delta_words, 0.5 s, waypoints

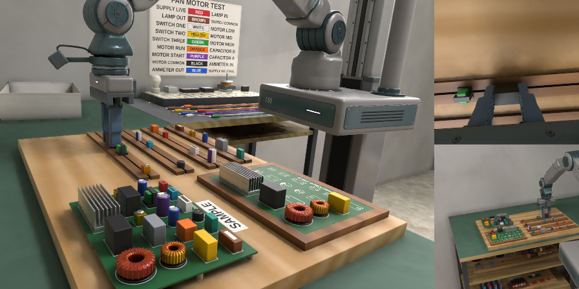R -193 171 629, 0 100 1, -57 0 82, 30. Camera 216, 2 26 96, 100 -6 0

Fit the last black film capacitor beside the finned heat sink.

R right 4 up 28 near 2 close 29
